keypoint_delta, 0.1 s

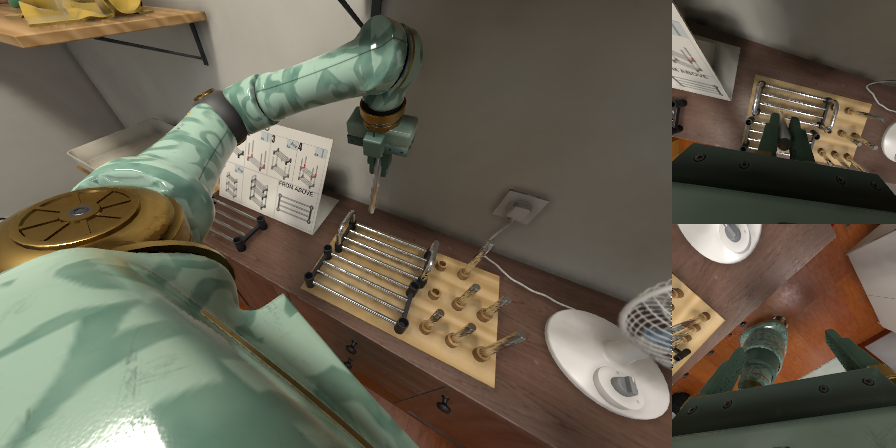R 433 327 -123, -1 100 0, 56 1 -83, 110. L 91 278 402, 13 96 24, 89 -1 -45, 15. Base. Head 46 49. Camera 1379, 0 75 66, 100 0 0

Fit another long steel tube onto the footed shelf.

R500500500500500500500500500 L449502513481501511506501494
